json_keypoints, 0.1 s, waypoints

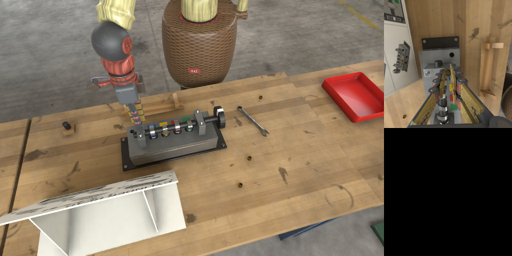R 625 -128 147, 1 0 -100, -93 -36 -1, 12. Base. Camera 1027 107 705, -57 -8 -82, -14 99 -1
{"arm": {"points": [624.4, -127.6, 267.2, 640.1, -122.1, 147.3, 610.4, -133.5, 147.2]}, "base": [0.0, 0.0, 0.000]}

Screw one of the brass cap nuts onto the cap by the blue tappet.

{"arm": {"points": [624.6, -126.7, 267.6, 635.3, -131.3, 147.8, 616.8, -123.1, 147.5]}, "base": [0.6, 0.3, 0.000]}
